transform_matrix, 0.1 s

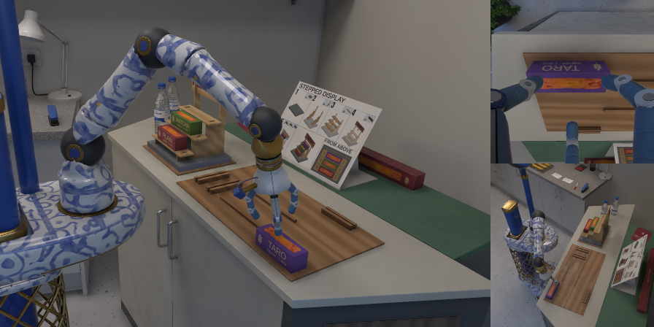R 390 -412 119, 22 1 -98, 48 87 11, 83, tips 0 -50 147, 43 25 147, -43 25 147. Base. Camera -245 -1164 675, 53 75 -39, 83 -56 6
matrix: -0.848 0.485 0.215 0.390 0.497 0.867 0.005 -0.412 -0.184 0.111 -0.977 0.119; gripper: 0.083; thumb: 0.000 -0.050 0.147; index: 0.043 0.025 0.147; middle: -0.043 0.025 0.147
base: 0.000 0.000 0.000

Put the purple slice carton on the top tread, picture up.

matrix: -0.846 0.487 0.218 0.393 0.498 0.867 -0.002 -0.418 -0.190 0.107 -0.976 0.094; gripper: 0.084; index: 0.044 0.025 0.147
